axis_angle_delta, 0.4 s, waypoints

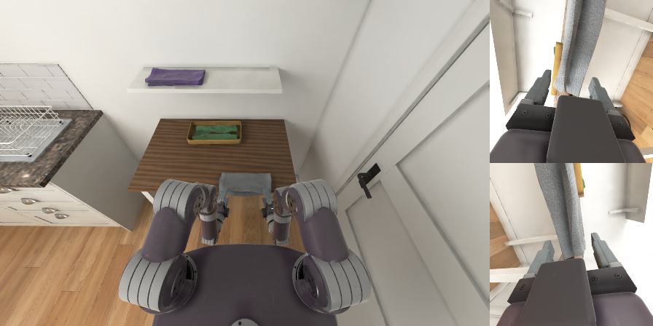R 455 -106 8, 97 21 -12, 13 0 99, 74. L 456 102 8, 97 -22 -15, -15 0 -99, 74. Base. Head 0 52. Camera 18 0 845, 61 0 -79, 0 -100 0

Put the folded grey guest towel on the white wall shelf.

right position: 2.1 0.0 0.5; rotation: 0.02 0.73 -0.68 0.7
left position: 2.0 0.0 0.4; rotation: -0.26 0.19 0.95 0.5
base: 0.0 0.0 0.0
